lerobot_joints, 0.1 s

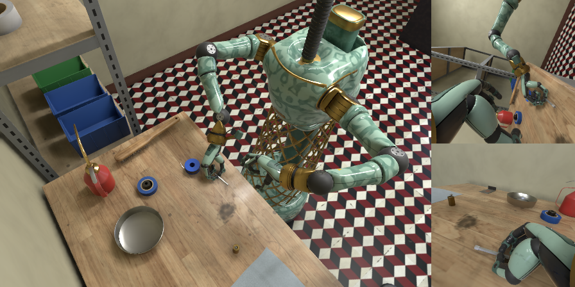R joints 108 12 53 98 38 31 -38, 460 67 -1, 0 59 -81, 100 -1 0, 0, tips 15 30 91, 17 44 92, 5 37 57. L joints 124 68 65 93 154 53 90, 437 180 152, 46 -34 -82, 3 93 -37, 41, tips 13 -3 97, 13 -76 99, 6 -36 63. Torso joints 574. Camera 748 444 865, -34 -46 -82, -80 60 0
{"right_j1.pos": 108.2, "right_j2.pos": 11.8, "right_j3.pos": 52.8, "right_j4.pos": 98.1, "right_j5.pos": 38.2, "right_j6.pos": 30.5, "right_j7.pos": -38.4, "right_grip.pos": 0, "right_thumb_x.pos": 14.6, "right_thumb_y.pos": 30.5, "right_thumb_z.pos": 90.7, "right_index_x.pos": 16.6, "right_index_y.pos": 43.8, "right_index_z.pos": 92.4, "right_middle_x.pos": 5.5, "right_middle_y.pos": 36.6, "right_middle_z.pos": 56.8, "left_j1.pos": 123.7, "left_j2.pos": 67.8, "left_j3.pos": 64.9, "left_j4.pos": 92.8, "left_j5.pos": 154.2, "left_j6.pos": 53.2, "left_j7.pos": 90.3, "left_grip.pos": 50, "left_thumb_x.pos": 13.0, "left_thumb_y.pos": -2.9, "left_thumb_z.pos": 97.2, "left_index_x.pos": 12.7, "left_index_y.pos": -75.7, "left_index_z.pos": 98.7, "left_middle_x.pos": 5.6, "left_middle_y.pos": -36.3, "left_middle_z.pos": 62.6, "t1.pos": 573.8}

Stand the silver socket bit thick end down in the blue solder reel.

{"right_j1.pos": 106.3, "right_j2.pos": 14.6, "right_j3.pos": 57.9, "right_j4.pos": 98.6, "right_j5.pos": 42.7, "right_j6.pos": 33.2, "right_j7.pos": -46.9, "right_grip.pos": 1, "right_thumb_x.pos": 14.9, "right_thumb_y.pos": 33.3, "right_thumb_z.pos": 89.0, "right_index_x.pos": 16.5, "right_index_y.pos": 41.0, "right_index_z.pos": 90.2, "right_middle_x.pos": 5.5, "right_middle_y.pos": 36.6, "right_middle_z.pos": 56.7, "left_j1.pos": 123.8, "left_j2.pos": 67.8, "left_j3.pos": 65.0, "left_j4.pos": 92.8, "left_j5.pos": 154.1, "left_j6.pos": 53.3, "left_j7.pos": 90.4, "left_grip.pos": 50, "left_thumb_x.pos": 12.7, "left_thumb_y.pos": -3.4, "left_thumb_z.pos": 97.3, "left_index_x.pos": 12.7, "left_index_y.pos": -75.7, "left_index_z.pos": 98.8, "left_middle_x.pos": 5.6, "left_middle_y.pos": -36.4, "left_middle_z.pos": 61.9, "t1.pos": 572.8}
